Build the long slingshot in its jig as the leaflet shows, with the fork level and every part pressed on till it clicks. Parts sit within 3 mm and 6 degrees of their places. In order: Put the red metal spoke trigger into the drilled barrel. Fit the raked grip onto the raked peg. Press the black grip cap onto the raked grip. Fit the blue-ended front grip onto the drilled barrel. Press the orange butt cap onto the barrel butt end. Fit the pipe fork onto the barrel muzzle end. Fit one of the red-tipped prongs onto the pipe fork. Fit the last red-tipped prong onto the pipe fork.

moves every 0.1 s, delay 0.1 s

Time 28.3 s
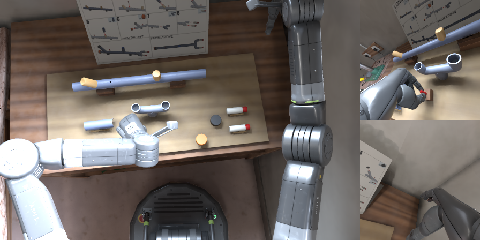C578 R565684368500600505510495599096t515488623i521606624m504606625r487607622l472604602e575664269 L465738292500600500559500419000t515463624i516445625m506456567r490460560l479461554e404671259

L500496499m500500497l500499498
L500494499r499499499
L500492499
L500493499
Lm500499499r500499499l500499499
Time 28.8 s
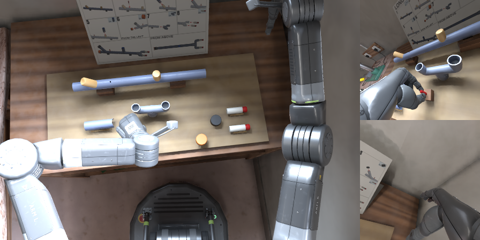C578 R566684368500600505510495599096t515488623i521606624m504606625r487607622l472604602e575664269 L465736292500600500559500419000t515463624i516445625m507456564r490459557l478459552e404670259

hold
hold
L500488499
L499477500501501500500
L496467505501504500500
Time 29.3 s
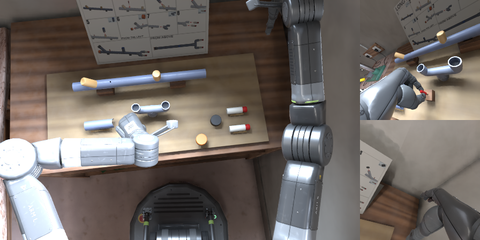C578 R565684368500600505510495599096t515488623i521606624m504606625r487607622l472604602e575664269 L465733292500600500559500419000t515463624i516445625m507455563r490458556l478458551e404670259

R500498498 L491466512500507500500e486478492
L484471525500511499500e480479487
L477478537501515499500e476484483
L471485544501518499500e473492480
L470486546502519499500e476496481
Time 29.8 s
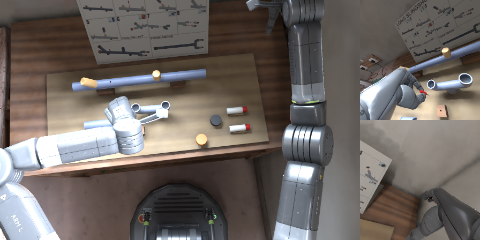C578 R566684368500600505510495599096t515488623i521606624m504606625r487607622l472604602e575664269 L459720303501600501544500410000t515463624i516445625m507455563r490458556l478458551e396661255

L469486547502518499500e480497483
L470487546502518499500e487498488
L471489545502518499500e490500491
L474493541502518499500e494502495
L481500530502515499500e497503497
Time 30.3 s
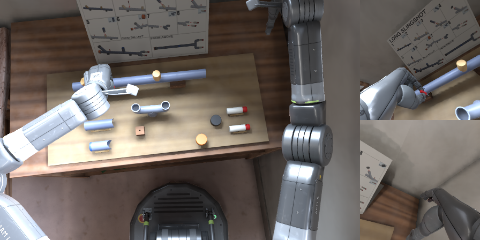C578 R565683368500600505510495599096t515488623i521606624m504606625r487607622l472604602e575664269 L446715323502600502518501402000t515463624i516445625m507455563r490458556l478458551e388659248

L488505518502511499500e499505499
L495506506501506500500
hold
hold
hold
